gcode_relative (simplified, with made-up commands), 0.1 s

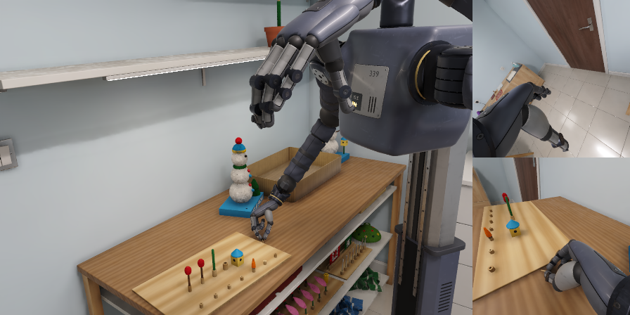R 230 -414 778, 18 51 -84, 94 -33 0, 0, tips 16 38 122, 17 54 123, 6 44 70, -10 41 63, -22 40 57. L 471 351 1398, 0 0 -100, -100 0 0, 96, tips 15 12 123, 21 -106 124, 4 -106 125, -13 -107 122, -28 -104 102. Camera 694 764 1489, -29 -91 -30, -95 32 -5

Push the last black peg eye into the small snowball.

T1 G91 G1 X-0.1 Y0.1 Z5.5
